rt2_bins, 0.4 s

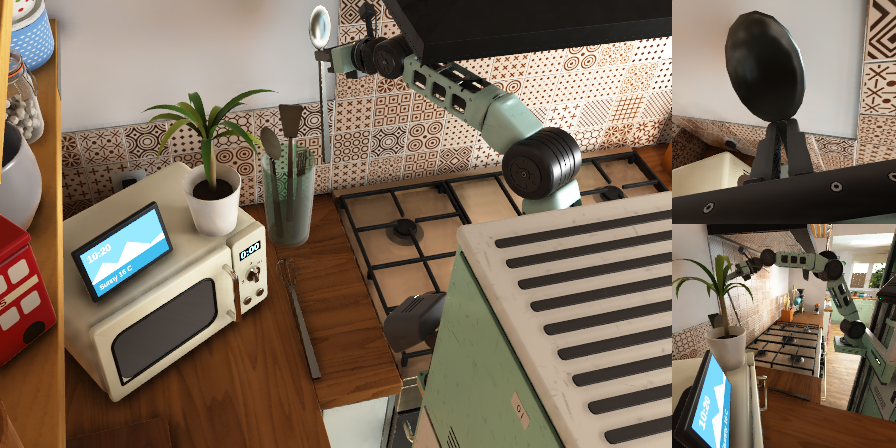R 881 206 506, 79 44 -43, 43 -89 -12, 8. Camera -423 565 1355, 68 -21 -71, -26 -97 4

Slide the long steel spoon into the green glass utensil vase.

0 152 154 125 129 121 131 255
